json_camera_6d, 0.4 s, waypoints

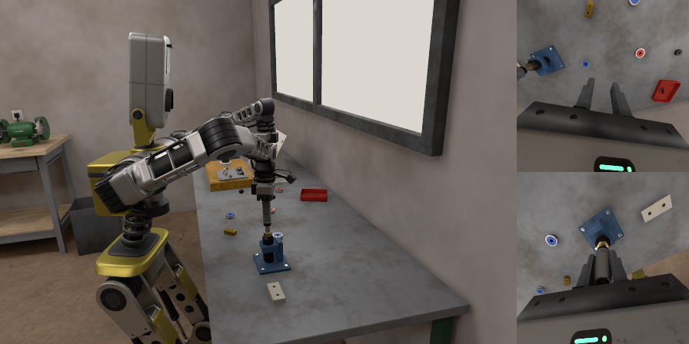R 28 141 1147, 5 95 30, -11 30 -95, 24. L 33 -40 1358, 5 95 30, 34 -30 89, 30. Base. Camera 662, -5 -95 -30
{"right": {"position": [0.028, 0.141, 1.147], "rotation": [0.993, -0.009, -0.121, -0.112, 0.304, -0.946], "gripper": 0.024}, "left": {"position": [0.033, -0.040, 1.358], "rotation": [-0.939, -0.055, 0.340, 0.341, -0.301, 0.891], "gripper": 0.030}, "base": [0.000, 0.000, 0.000]}

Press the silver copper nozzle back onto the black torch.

{"right": {"position": [0.028, 0.141, 1.147], "rotation": [0.993, -0.010, -0.120, -0.112, 0.303, -0.946], "gripper": 0.050}, "left": {"position": [0.033, -0.040, 1.358], "rotation": [-0.939, -0.055, 0.340, 0.341, -0.301, 0.891], "gripper": 0.030}, "base": [0.000, 0.000, 0.000]}
